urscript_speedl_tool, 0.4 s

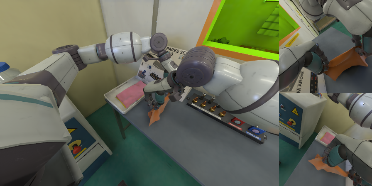R 71 361 272, 9 99 -7, -73 11 68, 0, tips 22 50 153, 29 69 154, 6 67 153. L 180 362 385, 8 99 -8, -74 11 67, 0, tips 21 -49 152, 30 -67 154, 6 -66 153. Base. Head 42 45. Camera 488, 0 71 71, 100 0 0

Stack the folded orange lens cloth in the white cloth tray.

speedl(in_tool([0.000, 0.112, 0.028, 0.04, 0.00, 0.00]), a=5) # right
rq_move(255) # right
set_thumb([0.000, 0.000, 0.000]) # right
set_index([0.000, 0.000, 0.000]) # right
set_middle([0.000, 0.000, 0.000]) # right
speedl(in_tool([-0.001, 0.109, 0.026, 0.03, -0.02, 0.00]), a=5) # left
rq_move(255) # left
set_thumb([0.000, 0.000, 0.000]) # left
set_index([0.000, 0.000, 0.000]) # left
set_middle([0.000, 0.000, 0.000]) # left
set_base([0.000, 0.000, 0.000])
set_head([0.00, 0.00])
